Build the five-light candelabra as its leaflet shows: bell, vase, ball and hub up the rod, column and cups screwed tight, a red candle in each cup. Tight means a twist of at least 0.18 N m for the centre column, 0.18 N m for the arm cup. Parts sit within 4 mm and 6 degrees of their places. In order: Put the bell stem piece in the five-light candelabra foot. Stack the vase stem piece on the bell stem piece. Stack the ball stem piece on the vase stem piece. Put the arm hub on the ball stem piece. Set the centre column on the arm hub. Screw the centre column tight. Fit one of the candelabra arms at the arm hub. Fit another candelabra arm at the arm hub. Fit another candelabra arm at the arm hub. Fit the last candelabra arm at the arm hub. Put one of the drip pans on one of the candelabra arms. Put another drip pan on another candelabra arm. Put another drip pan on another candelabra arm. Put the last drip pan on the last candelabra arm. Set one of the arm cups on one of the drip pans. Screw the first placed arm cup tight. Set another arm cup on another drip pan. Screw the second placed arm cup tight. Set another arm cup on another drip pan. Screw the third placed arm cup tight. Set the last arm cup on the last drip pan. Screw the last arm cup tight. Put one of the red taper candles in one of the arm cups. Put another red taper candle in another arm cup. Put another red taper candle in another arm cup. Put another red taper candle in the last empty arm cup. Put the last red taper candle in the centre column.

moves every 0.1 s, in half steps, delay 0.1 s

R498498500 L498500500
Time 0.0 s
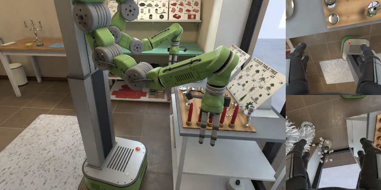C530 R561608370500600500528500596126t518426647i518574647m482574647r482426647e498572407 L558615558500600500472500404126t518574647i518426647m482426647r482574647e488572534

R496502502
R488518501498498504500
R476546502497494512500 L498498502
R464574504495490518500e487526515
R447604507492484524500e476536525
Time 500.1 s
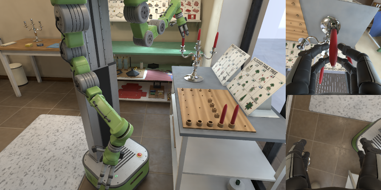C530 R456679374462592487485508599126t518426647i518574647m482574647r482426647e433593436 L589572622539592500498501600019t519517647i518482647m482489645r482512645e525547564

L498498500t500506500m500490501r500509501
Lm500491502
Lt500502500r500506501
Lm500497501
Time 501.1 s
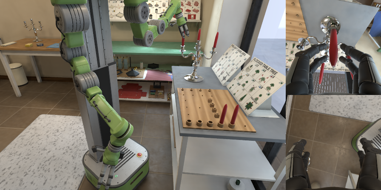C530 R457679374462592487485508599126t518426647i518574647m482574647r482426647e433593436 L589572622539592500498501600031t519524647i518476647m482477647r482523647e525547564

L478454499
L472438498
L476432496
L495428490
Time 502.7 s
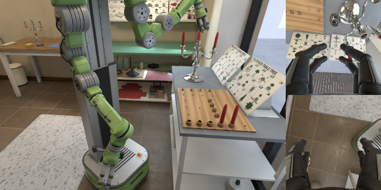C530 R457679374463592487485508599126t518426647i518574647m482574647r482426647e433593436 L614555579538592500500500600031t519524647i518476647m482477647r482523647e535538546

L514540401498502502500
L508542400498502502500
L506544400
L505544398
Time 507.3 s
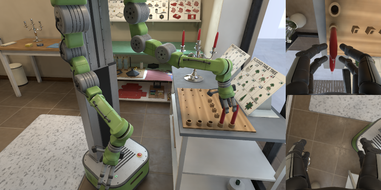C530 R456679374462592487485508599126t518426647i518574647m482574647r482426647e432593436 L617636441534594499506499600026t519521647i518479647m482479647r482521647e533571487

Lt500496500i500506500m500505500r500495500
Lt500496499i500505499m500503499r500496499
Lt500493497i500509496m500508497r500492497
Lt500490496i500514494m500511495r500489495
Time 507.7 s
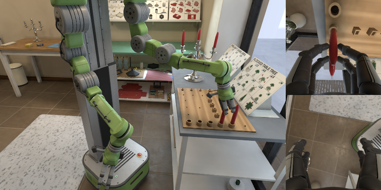C530 R456679374463592487485508599126t518426647i518574647m482574647r482426647e433593436 L617637441534594498506499600018t519516647i518483648m482486647r482515647e533571487

Lt500491496
Lt500490496i500514494m500507497r500493497
hold
Li500514495
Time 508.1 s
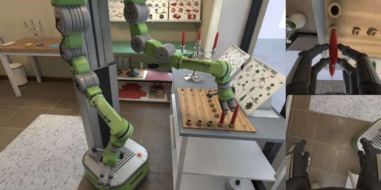C530 R456679374462592487485508599126t518426647i518574647m482574647r482426647e433593436 L617638441534594498506499600016t519515646i518484647m482494643r482507643e533571487

hold
L498494500
L498474500
L498450502
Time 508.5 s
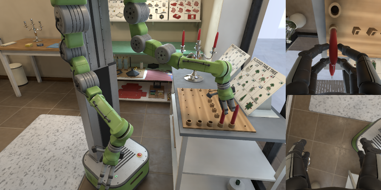C530 R456679374462592487485508599126t518426647i518574647m482574647r482426647e432593436 L617637441534594498506499600016t519515646i518484646m482494643r482507643e533571487

L499426508
L499416516
L502408536500498500500
L500410556
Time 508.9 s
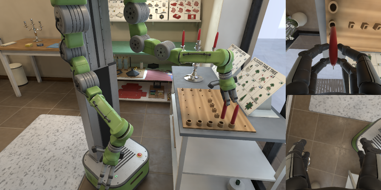C530 R456679374462592487485508599126t518426647i518574647m482574647r482426647e433593436 L617619445535594498506500600016t519515646i518484646m482494643r482507643e532566489

L501414572500496502500
L503422582
L504430590502496502500
L504434594
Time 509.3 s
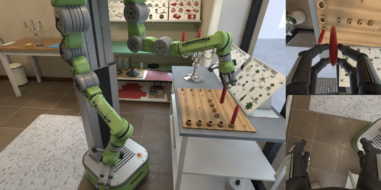C530 R456679374462592487485508599126t518426647i518574647m482574647r482426647e433593436 L618605458535594498504500600016t519515646i518484646m482494643r482507643e530563495

L502438596502496500500
Re502498498 L502440598e502496534
L501442600500496500500e506502530
Re500500500 L503444600e512500531
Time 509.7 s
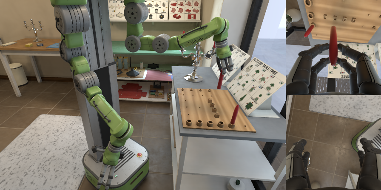C530 R456679374462592487485508599126t518426647i518574647m482574647r482426647e433592436 L618592478535594499503500600016t519515646i518484646m482494643r482507643e529561502

Re500498498 L503448602502496502500e516498531
Re502496498 L501450602502496502500e516494531
L501454604
Re502498498 L501456604500496500500e514486537
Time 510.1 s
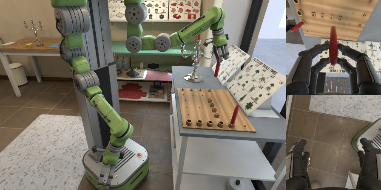C530 R457679374462592487485508599126t518426647i518574647m482574647r482426647e433592436 L619582499534594500500500600016t519515646i518484646m482494643r482507643e531561509

Re502496498 L499458606e518488537
L499458606502496500500
L499458606
L497460604502496500500
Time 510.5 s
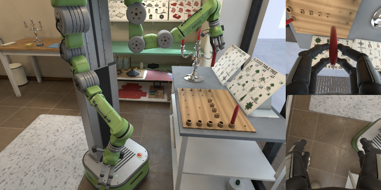C530 R457679374463592487485508599126t518426647i518574647m482574647r482426647e433591436 L620573521534594501498500600016t519515646i518484646m482494643r482507643e534558517

L495462606
L493464606500496500500
L491466608
L491468608
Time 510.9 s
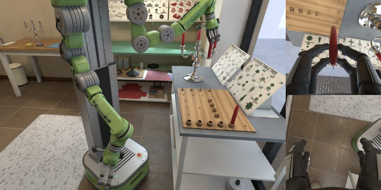C530 R457679374462592487485508599126t518426647i518574647m482574647r482426647e433592436 L619566543534594501496500600016t519515646i518484646m482494643r482507643e536552526

L489472608502496500500
L487478607
L485482607502496498500
L485486605
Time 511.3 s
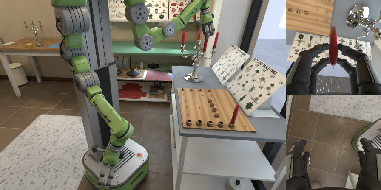C530 R457679374462592487485508599126t518426647i518574647m482574647r482426647e433592436 L618561566533594502494500600016t519515646i518484646m482494643r482507643e538546537

L486490591500496498500
L489494569
L492496538
L495498512
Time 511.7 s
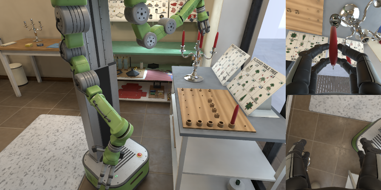C530 R457678374462592487485508599126t518426647i518574647m482574647r482426647e433592436 L616560583534594502492501600016t519515646i518484646m482494643r482507643e540543546

hold
hold
hold
hold
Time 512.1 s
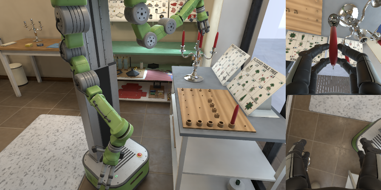C530 R457679374462592487485508599126t518426647i518574647m482574647r482426647e433592436 L616560584534594503492500600016t519515646i518484646m482494643r482507643e540543547

L494496500
hold
hold
hold
Re502490496 L488508493504500498500
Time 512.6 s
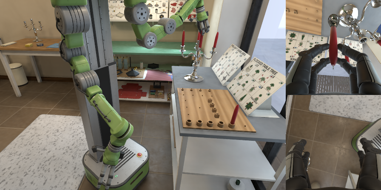C530 R457679374462592487485508599126t518426647i518574647m482574647r482426647e433592436 L615560584534594503492500600016t519515646i518484646m482494643r482507643e539543547

L483518491508500499500
L485520491
L492518495504500500500
L496510500
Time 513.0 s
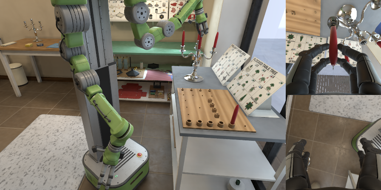C530 R457679374462592487485508599126t518426647i518574647m482574647r482426647e433590435 L613563582535593506492496600016t519515646i518484646m482494643r482507643e537547545

L498502502500500500500
hold
L496498500
hold
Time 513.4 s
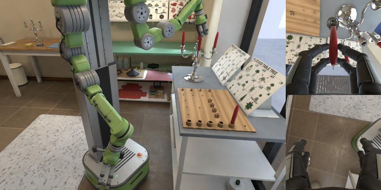C530 R457679374462592487485508599126t518426647i518574647m482574647r482426647e433590435 L614564583535593507492496600016t519515646i518484646m482494643r482507643e537548545

L496498498
L496500496
L496510498
L496516500
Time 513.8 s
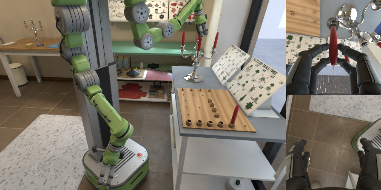C530 R457679374462592487485508599126t518426647i518574647m482574647r482426647e433590435 L613565582535593507492496600016t519515646i518484646m482494643r482507643e537549544

hold
L496502500
hold
hold
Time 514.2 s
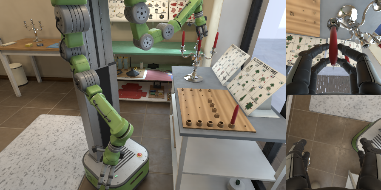C530 R457679374462592487485508599126t518426647i518574647m482574647r482426647e433590435 L613567582535593507492496600016t519515646i518484646m482494643r482507643e536551544

L498508500
L498520502
L498524502
L498518500t500492497i500510496m500503499r500497499
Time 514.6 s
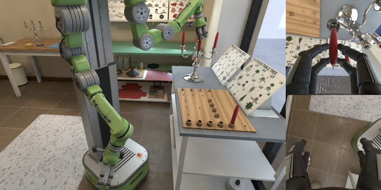C530 R457679374462592487485508599126t518426647i518574647m482574647r482426647e433590435 L613569582535594507492496600016t519515646i518484646m482494643r482507643e536552544

Lt500497499i500504499m500501500r500499500
L496500500t500501500i500499500m500499500r500501500
L496498500t500502500i500499500m500499500r500501500
Lt500502500i500498500m500498500r500502500
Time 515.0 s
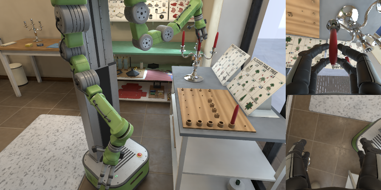C530 R457679374462592487485508599126t518426647i518574647m482574647r482426647e433590435 L613572582535593507492496600017t519516647i518483647m482494643r482508643e536554544

Lt500502500i500498500m500497500r500503500
Lt500505500i500495500m500491501r500508501
Lt500505500i500495500m500488502r500511502
Lt500504500m500488503r500511503
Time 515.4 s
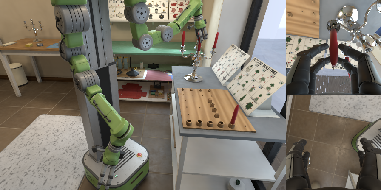C530 R457679374462592487485508599126t518426647i518574647m482574647r482426647e433590435 L613572582535593507492496600025t519520647i518479647m482488644r482513644e536554544

Lm500491502r500508502
Lt500501500r500505501
hold
hold
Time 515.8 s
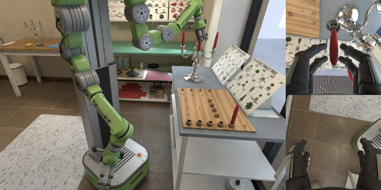C530 R457679374462592487485508599126t518426647i518574647m482574647r482426647e433590435 L613572582535593507492496600031t519523647i518476647m482478646r482522646e536554544

hold
L496472500
L496446500
L498428500
L500424496
